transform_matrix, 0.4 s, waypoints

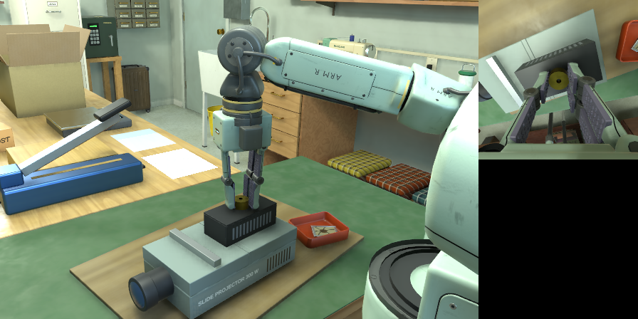R 603 -177 147, 0 0 -100, -46 -89 0, 25. Base. Camera 173 327 471, 61 -71 -36, -75 -66 2
matrix: 0.889 -0.457 0.001 0.603 -0.457 -0.889 -0.001 -0.177 0.001 0.000 -1.000 0.147; gripper: 0.025
base: 0.000 0.000 0.000

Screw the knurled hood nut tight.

matrix: 0.178 -0.984 0.000 0.603 -0.984 -0.178 -0.001 -0.178 0.001 0.000 -1.000 0.147; gripper: 0.016
